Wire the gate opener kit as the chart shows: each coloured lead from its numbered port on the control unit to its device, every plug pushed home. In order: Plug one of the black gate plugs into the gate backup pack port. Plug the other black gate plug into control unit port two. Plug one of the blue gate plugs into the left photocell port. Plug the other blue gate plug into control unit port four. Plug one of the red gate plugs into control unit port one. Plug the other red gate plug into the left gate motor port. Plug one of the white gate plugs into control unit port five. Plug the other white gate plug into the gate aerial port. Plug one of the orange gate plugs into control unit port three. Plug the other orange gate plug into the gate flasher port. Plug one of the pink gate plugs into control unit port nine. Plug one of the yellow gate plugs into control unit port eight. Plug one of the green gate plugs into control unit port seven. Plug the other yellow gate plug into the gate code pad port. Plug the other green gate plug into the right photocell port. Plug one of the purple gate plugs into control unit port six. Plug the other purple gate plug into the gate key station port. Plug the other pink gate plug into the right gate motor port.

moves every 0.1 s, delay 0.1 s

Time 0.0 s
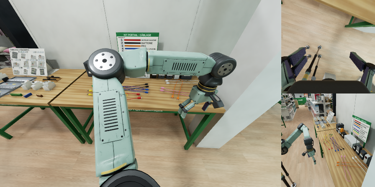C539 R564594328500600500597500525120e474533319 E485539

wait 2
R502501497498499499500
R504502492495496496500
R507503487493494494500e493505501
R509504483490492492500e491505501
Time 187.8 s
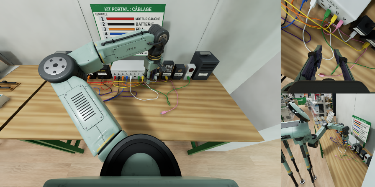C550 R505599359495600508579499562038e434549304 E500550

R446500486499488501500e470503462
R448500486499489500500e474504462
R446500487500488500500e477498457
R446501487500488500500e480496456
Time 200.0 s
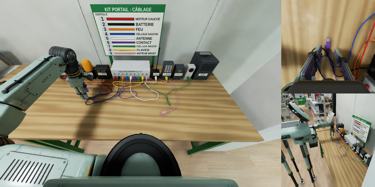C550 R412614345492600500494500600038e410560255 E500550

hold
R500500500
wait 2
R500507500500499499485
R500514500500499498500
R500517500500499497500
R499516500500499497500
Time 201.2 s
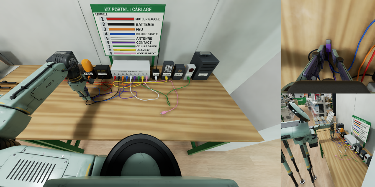C550 R412622345496600499492500600017e409566255 E500550

R500501500
hold
hold
R500492500
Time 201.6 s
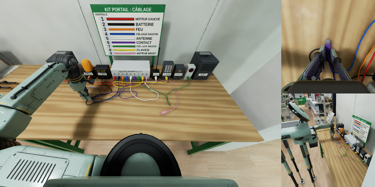C550 R412622345496600499492500600014e409566255 E500550

R501482501e502489501
R508471502500504500500e503484502
R517465503500508500500e504481505
R530465504500511500500e505481509
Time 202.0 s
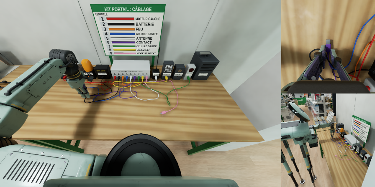C550 R416611345496600500497500600014e410560256 E500550

R540469506500513500500e505484512
R547476508500515500500e505488516
R550484508499515499500e505491519
R553492508499515499500e505494522
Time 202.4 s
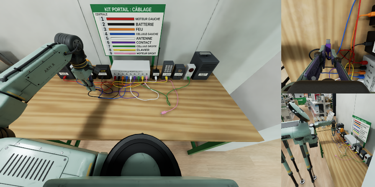C550 R435600348495600501518500598014e413554262 E500550

R553497508500515499500e505496522
R553499508500515499500e507497526
R553500509500515499500e508498528
R554500509500515499500e510498531
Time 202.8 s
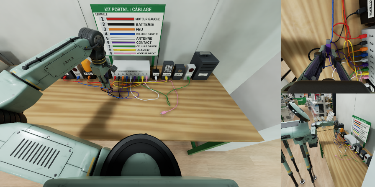C550 R458600352496600501540500592014e416552273 E500550

R553500508500515499500e512498532
R554500508500515500500e514498534
R554500509500515500500e517498536
R552500509500515499500e519497534
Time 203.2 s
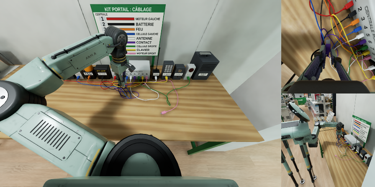C550 R481600355496600502559501581014e422551288 E500550

R553500508500515499500
R554500508501515499500
R553500508501514499500
R554500508500515499500e531497535
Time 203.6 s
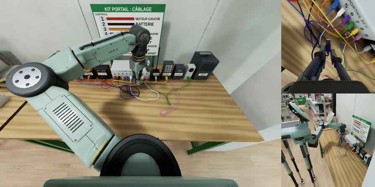C550 R504600358497600503576500565014e433550304 E500550

R555500508500515499500e535496534
R553499508500514499500e535499531
R553500508500515499500e537501530
R554499509501515499500e539501528
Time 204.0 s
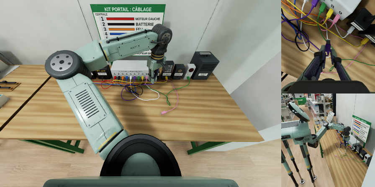C550 R527600362497600503588501547014e449549318 E500550

R554500509501515499500e541502526
R552503508501515499500e542505524
R553507508501515499500e543506522
R551514508501514499500e542509519
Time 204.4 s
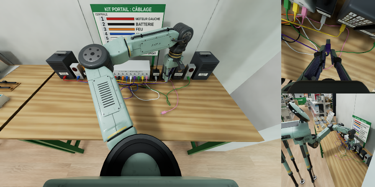C550 R547600365498600504596501528014e468550329 E500550

R547520508500514499500e540513517
R540524510500514499500e535515514
R532525513501513499500
R519521515501510499500
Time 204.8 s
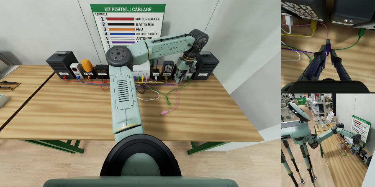C550 R567611370499600504600500505014e484557335 E500550

R509516517501507499500
R503509514
R501505508
R501501503
